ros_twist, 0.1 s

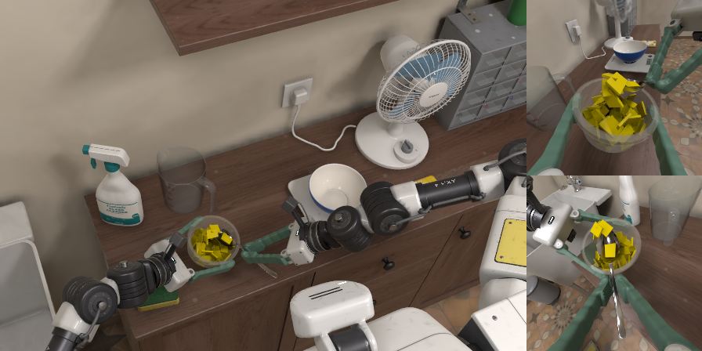R 551 -88 137, 42 66 -62, 76 -63 -15, 6. L 613 -22 122, 33 -84 -43, -94 -24 -25, 107. Camera -59 254 1349, 52 -30 -80, -42 -91 7

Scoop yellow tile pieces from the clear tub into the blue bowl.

right_twist: {linear: {x: 0.000, y: 0.000, z: 0.000}, angular: {x: 0.00, y: 0.00, z: 0.00}}
right_gripper: {position: 0.000}
left_twist: {linear: {x: 0.000, y: 0.000, z: 0.000}, angular: {x: 0.00, y: 0.00, z: 0.00}}
left_gripper: {position: 0.103}
